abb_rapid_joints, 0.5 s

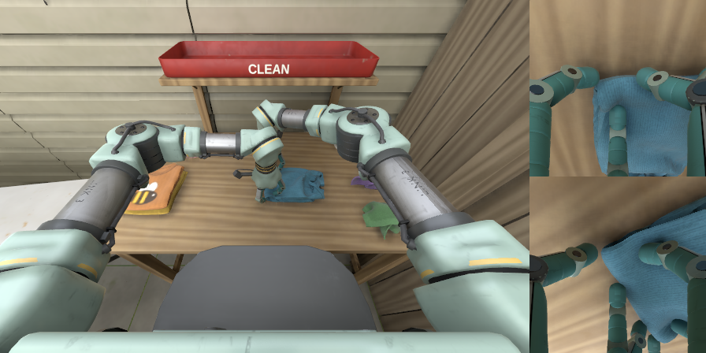R joints 91 2 -109 55 -106 91 -5, 603 -16 21, 0 -4 -100, -87 -49 2, 43, tips 0 -29 147, 26 15 146, -26 15 147. L joints 85 13 -96 97 -131 97 86, 485 -9 24, 10 -4 -99, 86 50 7, 39, tips 0 28 146, 24 -14 147, -24 -14 147. Torso joints 266. Base. Head 0 48. Camera 105 0 539, 67 0 -75, 0 -100 0
T_ROB_R: MoveAbsJ [90.9,1.6,-109.3,54.5,-106.5,91.5,-5.3], vmax, fine, tool0;
T_ROB_R: g_MoveTo 43.2;
T_ROB_R: Set_thumb [0.0,-29.1,146.6];
T_ROB_R: Set_index [25.9,15.3,146.1];
T_ROB_R: Set_middle [-25.7,14.6,146.8];
T_ROB_L: MoveAbsJ [85.0,13.3,-96.1,97.3,-131.0,97.0,85.7], vmax, fine, tool0;
T_ROB_L: g_MoveTo 39.4;
T_ROB_L: Set_thumb [0.0,27.8,146.4];
T_ROB_L: Set_index [24.0,-13.8,146.9];
T_ROB_L: Set_middle [-23.9,-13.7,146.7];
Set_torso [265.7];
Set_base [0.0,0.0,0.0];
Set_head [0.0,48.0];

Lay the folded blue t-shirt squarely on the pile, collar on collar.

T_ROB_R: MoveAbsJ [90.7,1.7,-109.3,54.7,-106.5,91.2,-5.1], vmax, fine, tool0;
T_ROB_R: g_MoveTo 20.8;
T_ROB_R: Set_thumb [0.0,-19.4,143.6];
T_ROB_R: Set_index [15.4,9.2,142.9];
T_ROB_R: Set_middle [-13.7,7.7,143.1];
T_ROB_L: MoveAbsJ [84.9,13.2,-96.2,97.1,-131.1,97.0,85.7], vmax, fine, tool0;
T_ROB_L: g_MoveTo 2.5;
T_ROB_L: Set_thumb [0.0,13.7,141.7];
T_ROB_L: Set_index [6.1,-3.8,139.0];
T_ROB_L: Set_middle [-6.0,-3.9,139.0];
